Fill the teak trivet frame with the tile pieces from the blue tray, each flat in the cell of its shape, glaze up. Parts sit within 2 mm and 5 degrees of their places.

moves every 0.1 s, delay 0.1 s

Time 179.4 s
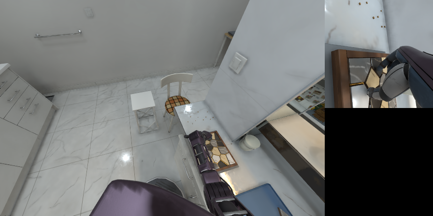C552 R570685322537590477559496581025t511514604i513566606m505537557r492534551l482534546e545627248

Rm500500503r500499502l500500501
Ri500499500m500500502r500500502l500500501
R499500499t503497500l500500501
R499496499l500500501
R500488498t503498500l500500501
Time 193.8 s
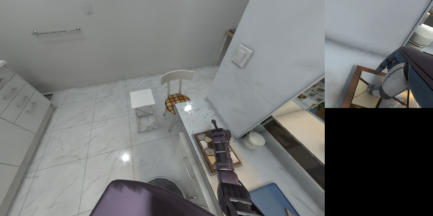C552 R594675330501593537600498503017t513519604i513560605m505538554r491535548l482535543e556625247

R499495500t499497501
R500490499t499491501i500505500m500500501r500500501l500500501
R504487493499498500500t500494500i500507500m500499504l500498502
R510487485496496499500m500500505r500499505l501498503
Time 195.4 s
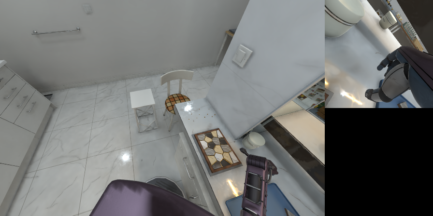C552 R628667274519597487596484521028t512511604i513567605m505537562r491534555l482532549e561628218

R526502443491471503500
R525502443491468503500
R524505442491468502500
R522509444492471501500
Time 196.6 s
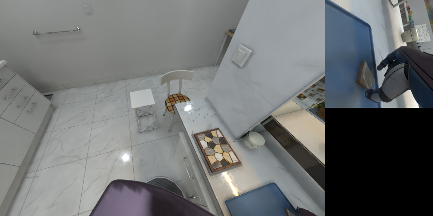C552 R648675228532593481555498583028t512511604i513567605m505537562r491534555l482532549e582598177

hold
hold
R499500503
hold
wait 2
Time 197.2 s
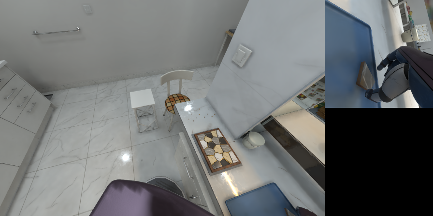C552 R648676228532593481555498583028t512511604i513567605m505537562r491534555l482532549e582598177

R500505500
R500510501499500500500
R500511501
R499509501
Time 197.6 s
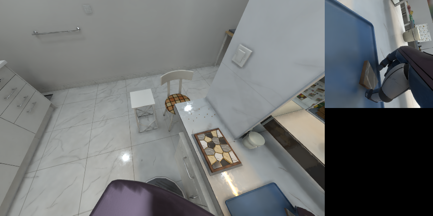C552 R648678228532593481555498583028t512511604i513567605m505537562r491534555l482532549e582599178

R499506501e506497504
Re512489503
Re515485503
Re514486503
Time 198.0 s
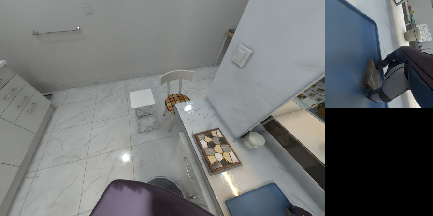C552 R648680228532593481555498583028t512511604i513567605m505537562r491534555l482532549e584599180

Re513486504
Re512487504
Re512488505
Re512488506
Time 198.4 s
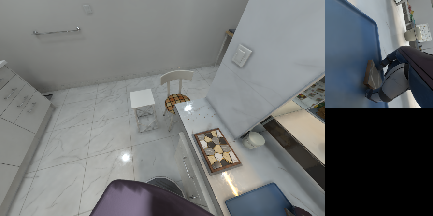C552 R648680228532593481555498583028t512511604i513567605m505537562r491534555l482532549e589593181

Re512488507
Re511488508
Re510490508
Re511489509
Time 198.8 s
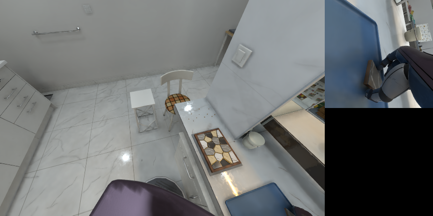C552 R648681228532593481555498583028t512511604i513567605m505537562r491534555l482532549e594589184

Re511490510
Re510490510
Re509491511
Re509492511
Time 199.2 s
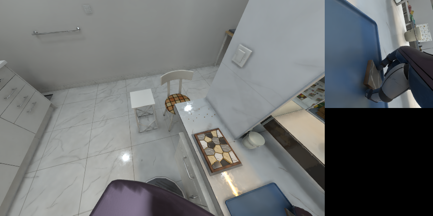C552 R648681228532593481555498583028t512511604i513567605m505537562r491534555l482532549e598584188

Re508493511
Re507493510
Rt501505500i500495500e506494510
R499500500
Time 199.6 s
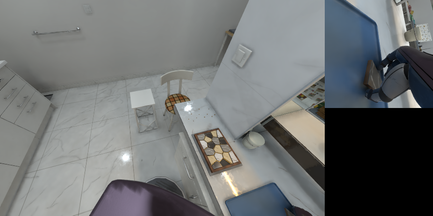C552 R648681228532593481555498583028t512511604i513567605m505537562r491534555l482532549e602581192

R499501500t500505500i500495500
Rt500504500i500495500
Rt500504500i500495500
Ri500495500
Rt500501500i500498500
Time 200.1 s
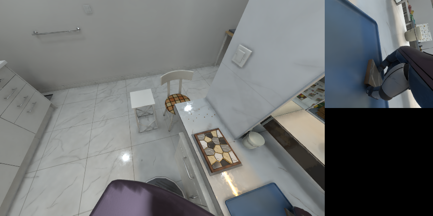C552 R648681228532593481555498583019t513517604i513560606m505537562r491534555l482532549e602581193

Rt500505499i500494499m500500499r500500499l500501499
Rt501507499i501493498m500500497r500500497l501500498
Rt501509499i501491498
R499499501m500500497l501501498
R499495501m500500497r500500498l501500498
R499489502r500500498
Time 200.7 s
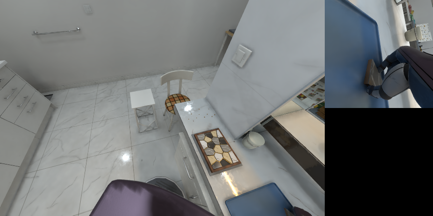C552 R648681228532593481555498583018t513518605i513559605m505537559r491534552l482533547e602580193

R503479507500504499500m500500497r500500498l500500498
R509472515500509499500
R514474526500515497500m500500498r500501498
R517481534499521496500
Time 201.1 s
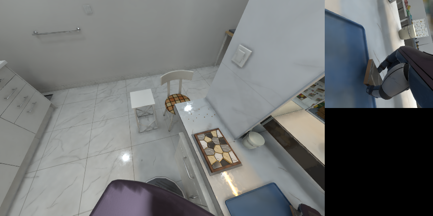C552 R650672232531592478562497578018t513518605i513559605m505537555r492534550l482533545e605575194

R515488545498527493500
R510493554496532490500
R497497558493534489500e492548560
R485497557492534489500e487544573
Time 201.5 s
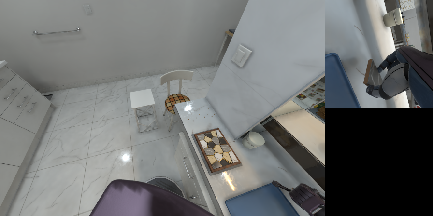C552 R656668250529588462587492548018t513518605i513559605m505537555r492535549l482533545e604584204

R480497543494526492500e490523564
R482498525496516495500e497501547
R485501514497509498500e503485541
R489499509498508498500t499508498r500501499l500501499e504477542
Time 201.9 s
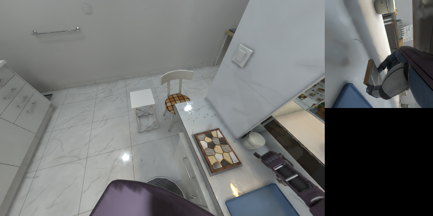C552 R649667264522582447597486519018t513518605i513559605m505537555r492535549l482533545e602593228

R492496507498509498500e501479539
R492495508498510497500e495487533
R489498509498509498500e492494530
R487499510498510499500e489496531
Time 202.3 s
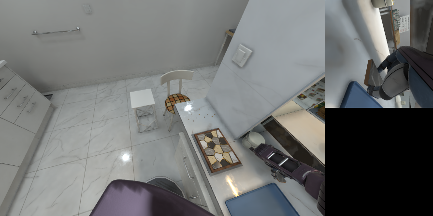C552 R645667268518580443598484507018t512518604i513559605m505537555r492536548l482534544e602586243

R476499515499517500500e481495544
R461499521500525500500e468495556
R451498525504530500500e465495553
R447499523508531502500e473493537
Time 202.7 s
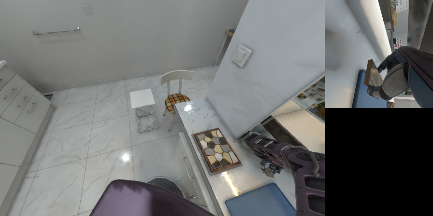C552 R636667273505579439598483486018t512518604i513559605m505537555r492536548l482534544e594584261

R445502516512531502500e486489520
R444503512513531501500e494488511
R442504510512531500500e497490507
R442506510511531499500e498492504
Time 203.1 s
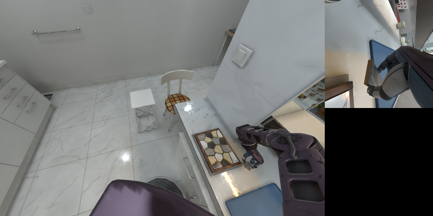C552 R611668282478589459579491439018t512518604i513559605m505537555r492536548l482534544e587579272

R448508507509528499500t502508499e499498503
R456509505506524499500
R468508503503517500500
R478507501501511500500
